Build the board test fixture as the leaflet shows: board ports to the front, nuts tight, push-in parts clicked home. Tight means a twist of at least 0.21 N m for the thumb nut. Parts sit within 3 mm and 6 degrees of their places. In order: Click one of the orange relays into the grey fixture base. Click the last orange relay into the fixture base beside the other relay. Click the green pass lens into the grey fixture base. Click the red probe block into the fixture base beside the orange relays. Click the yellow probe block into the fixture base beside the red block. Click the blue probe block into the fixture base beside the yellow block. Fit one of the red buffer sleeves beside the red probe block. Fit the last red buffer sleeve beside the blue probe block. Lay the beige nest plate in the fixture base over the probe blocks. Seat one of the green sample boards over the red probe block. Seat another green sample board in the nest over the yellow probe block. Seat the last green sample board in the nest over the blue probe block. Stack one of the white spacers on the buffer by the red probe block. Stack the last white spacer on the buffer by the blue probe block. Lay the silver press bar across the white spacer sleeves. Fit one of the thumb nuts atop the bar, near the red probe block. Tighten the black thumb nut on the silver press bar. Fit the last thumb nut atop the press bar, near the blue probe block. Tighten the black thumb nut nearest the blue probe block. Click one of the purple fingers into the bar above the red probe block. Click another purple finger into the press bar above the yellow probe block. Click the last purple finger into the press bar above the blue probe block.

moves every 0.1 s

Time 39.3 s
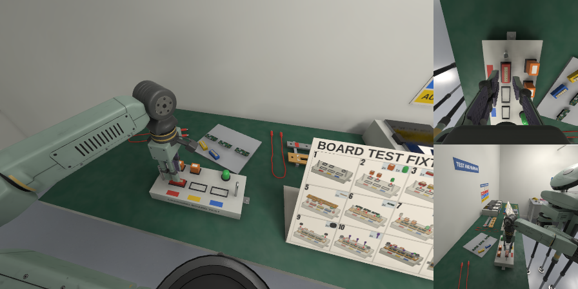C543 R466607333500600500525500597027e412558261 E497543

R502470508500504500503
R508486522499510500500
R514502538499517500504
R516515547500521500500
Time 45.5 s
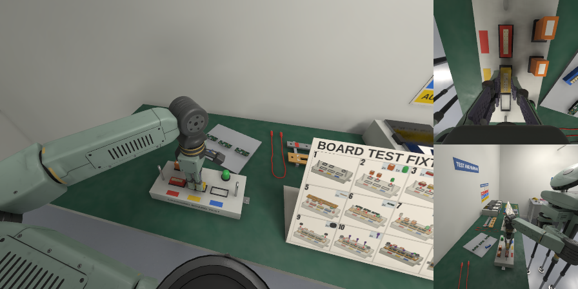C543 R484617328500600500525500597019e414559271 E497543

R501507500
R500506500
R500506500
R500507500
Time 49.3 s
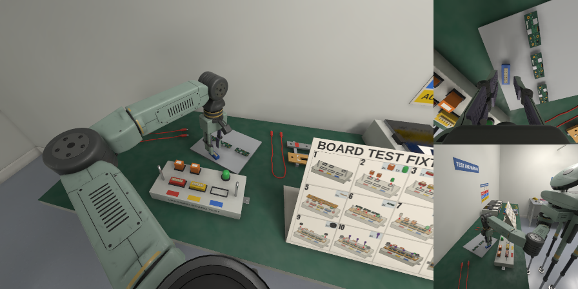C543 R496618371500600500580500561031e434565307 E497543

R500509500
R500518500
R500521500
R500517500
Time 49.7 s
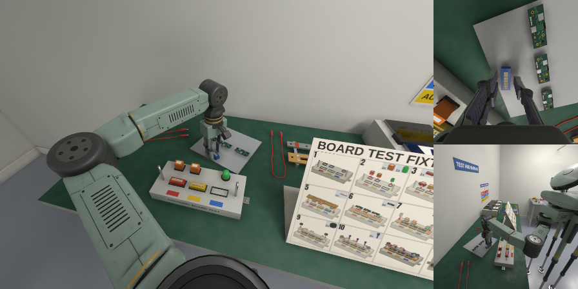C543 R496625371500600500580500561031e433568307 E497543

R500510500
hold
hold
R500500500500501500469
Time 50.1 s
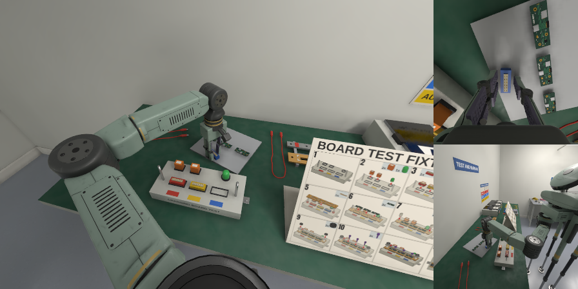C543 R496627371500600500580500561031e433569307 E497543

hold
R500500500500500500500
hold
hold
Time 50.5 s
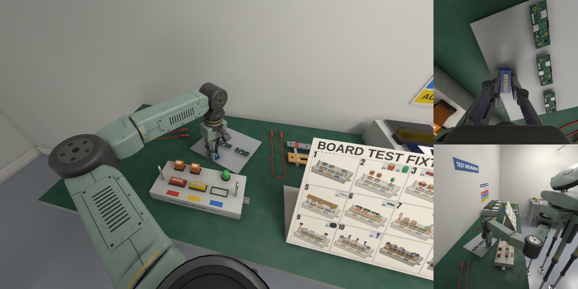C543 R496627371500600500580500560020e433570307 E497543

hold
hold
hold
hold
hold
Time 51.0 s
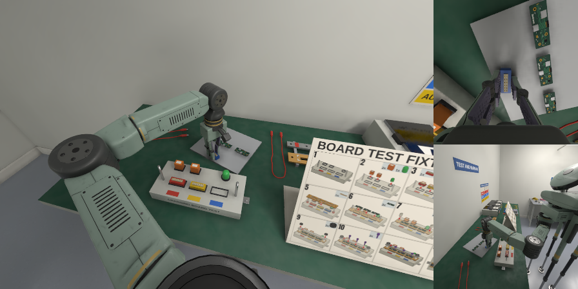C543 R496627371500600500580500560019e433570307 E497543

R500489497500499500500
R501478493500497500500
R502469483500492500500
R503466473500487500500
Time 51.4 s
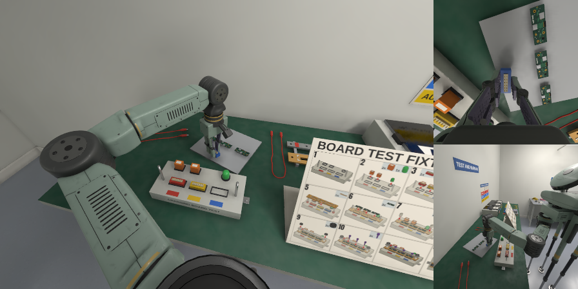C543 R497619368500600500576500565019e432565305 E497543

R503466466500484500500
R504468461499482500500
R505472456499481499500
R505477454499481499500
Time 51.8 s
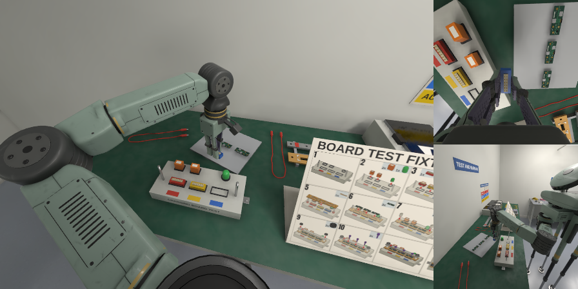C543 R499605352500600501558499582019e427556296 E497543

R504481453498482500500
R505483451498481500500
R505489453499482500500e492482473
R504497457499484500500e493485474
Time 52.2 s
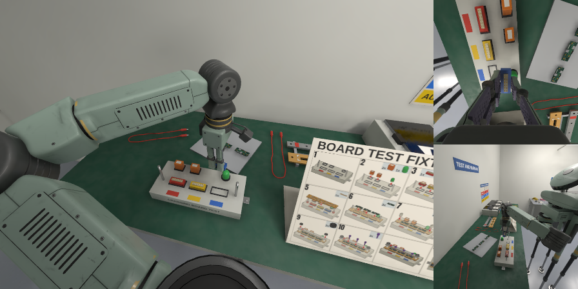C543 R501599332500600501534499594019e424548285 E497543

R503513472499490499500
R502527486499494499500
R501533496
R500531499
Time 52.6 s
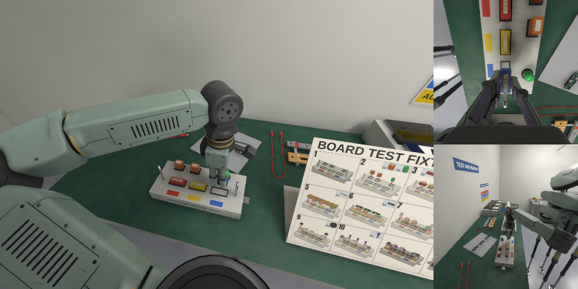C543 R501607324500600500524500597019e422549281 E497543

R500526499
R500520499
R500510500
hold
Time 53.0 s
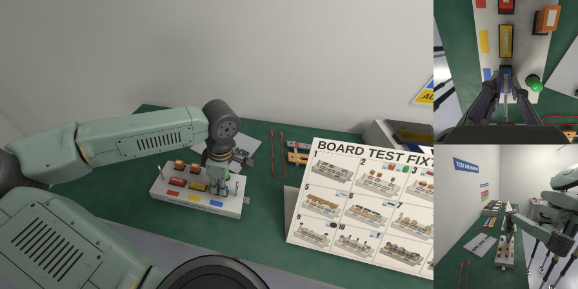C543 R501616324500600500524500597019e421553283 E497543

R500500500
hold
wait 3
R500503500
R499506499
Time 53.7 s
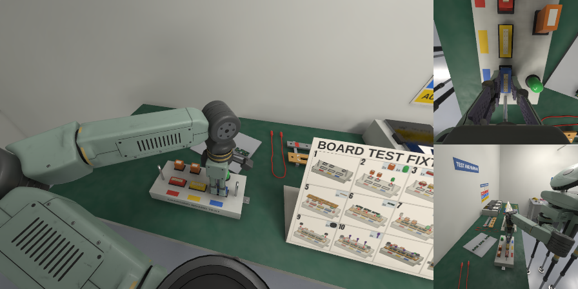C543 R501617324500600500524500597019e421553283 E497543

R499507499
R500506500
R500506500
R500506500
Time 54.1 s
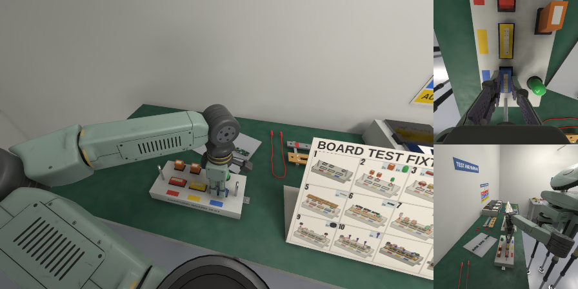C543 R501618324500600501524499597019e420554283 E497543

R500509500
R500511500
hold
R499509500
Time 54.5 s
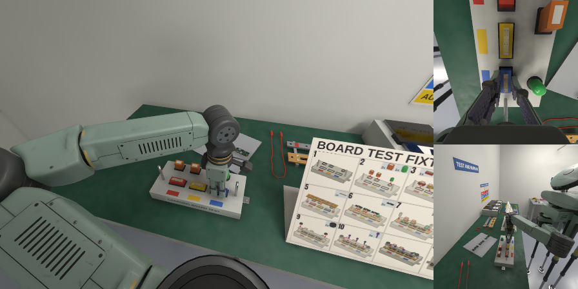C543 R501619324500600501524499597019e420554283 E497543

R499504500
R499499500
R499497500
hold
hold
